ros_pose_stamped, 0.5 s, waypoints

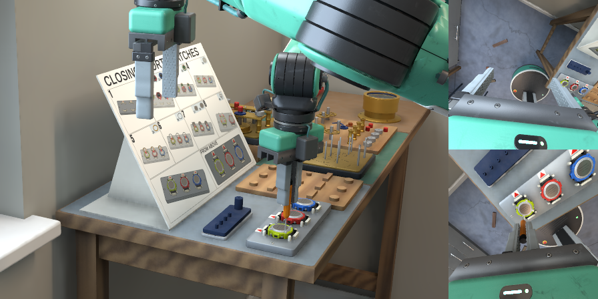R 471 -37 93, 0 0 -100, -61 -79 0, 11. L 629 217 309, 0 0 -100, 0 -100 0, 110. Base. Camera 373 1141 545, 17 -94 -30, -98 -19 4
right_pose: {position: {x: 0.4707, y: -0.0366, z: 0.0932}, orientation: {x: -0.947, y: 0.320, z: 0.000, w: 0.001}}
right_gripper: {position: 0.0114}
left_pose: {position: {x: 0.6290, y: 0.2174, z: 0.3087}, orientation: {x: 1.000, y: 0.000, z: -0.001, w: 0.000}}
left_gripper: {position: 0.1100}
base: {forward: 0.0000, left: 0.0000, turn_left: 0.000}

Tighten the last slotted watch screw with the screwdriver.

right_pose: {position: {x: 0.4696, y: -0.0373, z: 0.0905}, orientation: {x: -0.947, y: 0.321, z: -0.001, w: 0.002}}
right_gripper: {position: 0.0000}
left_pose: {position: {x: 0.6291, y: 0.2173, z: 0.3086}, orientation: {x: 1.000, y: 0.000, z: -0.001, w: 0.000}}
